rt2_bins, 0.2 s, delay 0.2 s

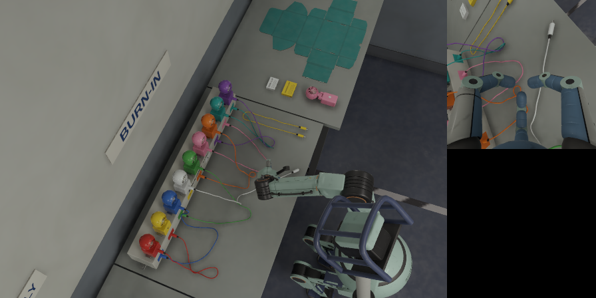R 427 -104 103, 13 -63 -77, -32 71 -63, 23, tips 0 -20 133, 17 10 133, -17 10 133. Base. Camera 211 709 1868, 22 -42 -88, -92 -40 -4

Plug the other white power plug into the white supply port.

0 118 118 123 130 124 100 213 128 128 128 128 128 128 128 128 128 128 128 128
